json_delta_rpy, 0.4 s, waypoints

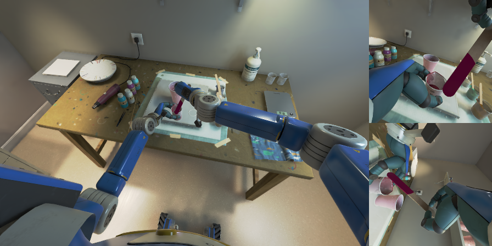R 673 101 303, 85 -2 -52, 20 94 29, 6, tips 17 29 106, 19 57 108, 6 44 67. L 657 155 150, 43 -70 -57, -85 -52 0, 47, tips 15 -14 124, 21 -76 125, 4 -76 125. Camera 127 14 788, 59 11 -80, 18 -98 0

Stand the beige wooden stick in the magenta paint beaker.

{"right": {"position": {"x": 28.7, "y": 21.5, "z": 12.0}, "rotation": {"roll": -5.0, "pitch": -8.2, "yaw": 7.7}, "grip": 0.03, "thumb": {"thumb_x": -0.5, "thumb_y": 1.1, "thumb_z": -0.9}, "index": {"index_x": 0.6, "index_y": -4.1, "index_z": -2.1}, "middle": {"middle_x": 0.0, "middle_y": 0.0, "middle_z": 0.1}}, "left": {"rotation": {"roll": -0.1, "pitch": 0.0, "yaw": 0.0}, "grip": 0.34, "thumb": {"thumb_x": -0.3, "thumb_y": -11.0, "thumb_z": -1.0}, "index": {"index_x": 0.5, "index_y": 7.4, "index_z": -1.0}, "middle": {"middle_x": 0.2, "middle_y": 4.4, "middle_z": -1.0}}}
